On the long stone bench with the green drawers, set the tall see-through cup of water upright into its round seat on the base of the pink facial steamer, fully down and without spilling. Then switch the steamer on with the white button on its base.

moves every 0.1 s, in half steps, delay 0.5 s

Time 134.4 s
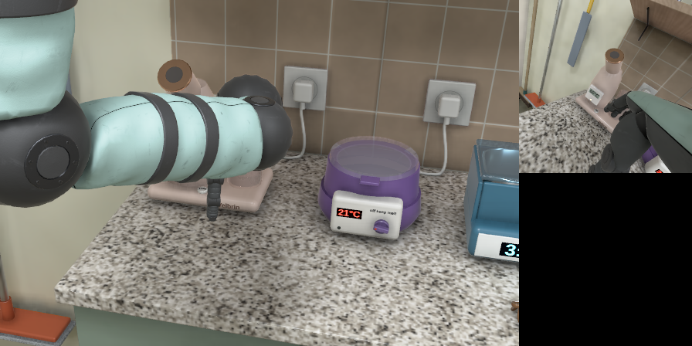C528 R486617460485597517496483598096t515488623i526605624m505606625r484606622l460602603e457555363

hold
hold
hold
hold
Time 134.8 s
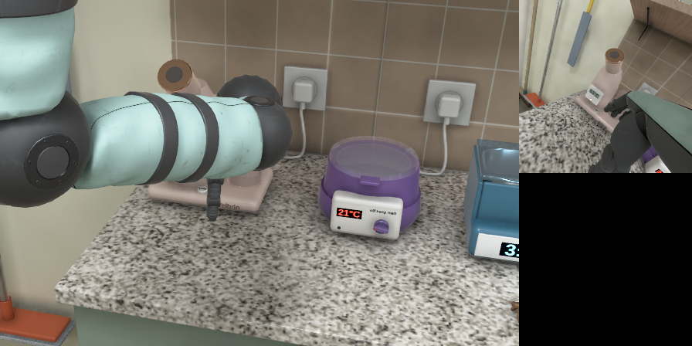C528 R486617460485597517496483598096t515488623i526605624m505606625r484607622l460602603e457555363

hold
hold
hold
hold
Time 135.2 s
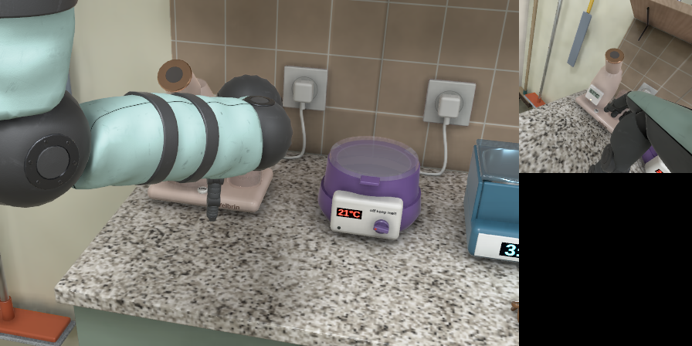C528 R486617460485597517496483598096t515488623i526605624m505606625r484607622l460602603e457555363

hold
hold
hold
hold
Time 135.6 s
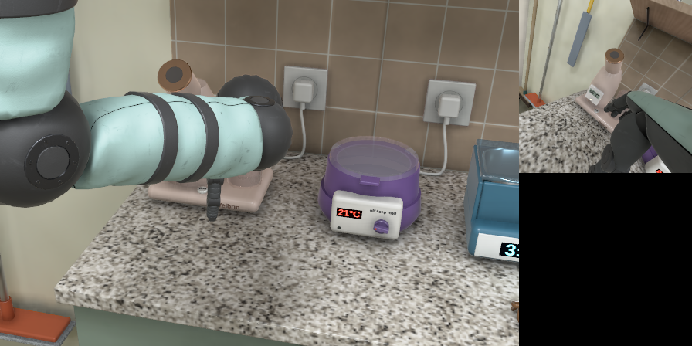C528 R486617460485597517496483598096t515488623i526605624m505606625r484607622l460602603e457555363

hold
hold
hold
hold
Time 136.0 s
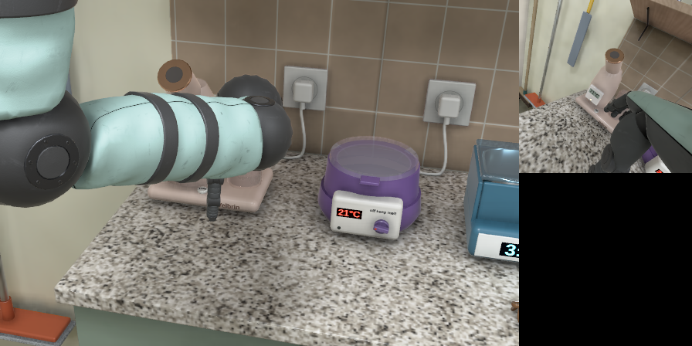C528 R486617460485597517496483598096t515488623i526605624m505606625r484607622l460602603e457555363

done
